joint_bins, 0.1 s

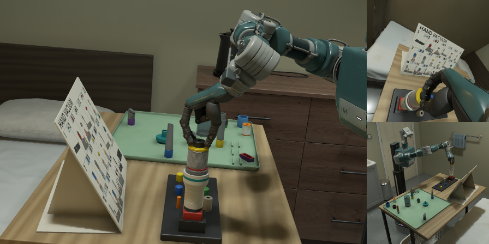R joints 108 -11 -98 65 76 -102 112, 572 168 235, 0 0 -100, 76 -65 0, 23, tips 15 27 125, 24 65 126, 5 66 126, -10 43 56, -22 42 51. Torso joints 643. Base. Camera 880 1192 615, -24 -92 -31, -97 23 7

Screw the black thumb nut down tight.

120 141 139 144 114 140 99 77 128 127 128 128 130 128 128 129 128 128 128 128 128 128 128 129 128 128 128
